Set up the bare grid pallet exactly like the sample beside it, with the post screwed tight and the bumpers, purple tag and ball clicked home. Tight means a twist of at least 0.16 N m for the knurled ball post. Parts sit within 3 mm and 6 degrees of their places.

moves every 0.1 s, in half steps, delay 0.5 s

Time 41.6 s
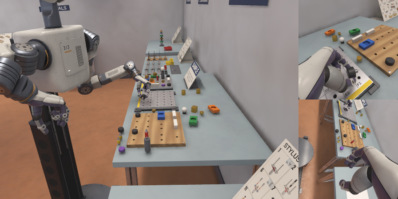C523 R422584405500600501554500584040t515520624i524574626m506574625r490540566l478539559e332527391 L485632578497587452408517536013t515472624i515434625m506455563r490457556l478458551e388617598

L494498491519514472500e472484505
L494498491519514470500e476490492
L495498493521514472500e477488496
L494498491521516472500e476478515
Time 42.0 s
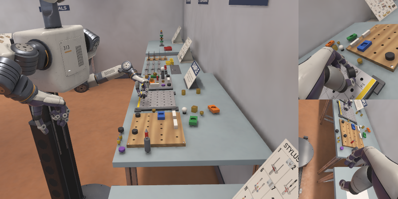C523 R422584405500600500554500584040t515520624i524574626m506574625r490540566l478539559e332527391 L485631577513592463418531549013t515472624i515434625m506455563r490457556l478458551e382613601

L496500491524516473500e477474520
L495500493524516473500e479482510
L495500493524514473500
L494502491526514475500
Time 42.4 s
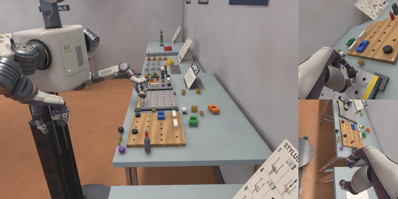C523 R422584405500600500554500584040t515520624i524574626m506574625r490540566l478539559e332527391 L484631575528592475431538562013t515472624i515434625m506455563r490457556l478458551e376610601

L496502491526514475500e482484503
L496504491526514477500e484480511
L497504492528514477500e483476517
L495504493528514477500e484478515
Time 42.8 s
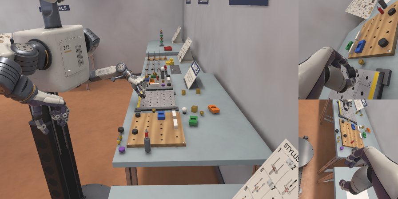C523 R422584405500600500554500584040t515520624i524574626m506574625r490540566l478539559e332527391 L484630574543589486446538575013t515472624i515434625m506455563r490457556l478458551e372606603

L495506493528512477500e483482507
L495506493531512478500e483490497
L496508491531510478500e484492491
L496510491531510478500e484494489
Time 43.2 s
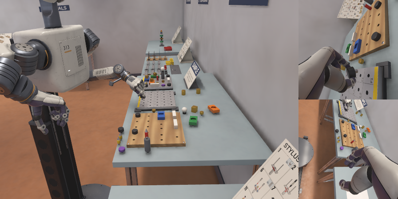C523 R422584405500600500554500584040t515520624i524574626m506574625r490540566l478539559e332526391 L484631573557582498459530586013t515472624i515434625m506455563r490457556l478458551e368602604

L497514492529510480500e487492496
L497520494526508485500e492490503
L497526496519506490500
L498530498509502494500
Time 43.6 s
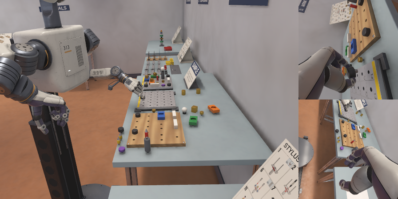C523 R422584405500600500554500584040t515520624i524574626m506574625r490540566l478539559e332527391 L483632572569571510471516594013t515472624i515434625m506455563r490457556l478458551e365600604

L500524500
L500514500500500500500
hold
hold
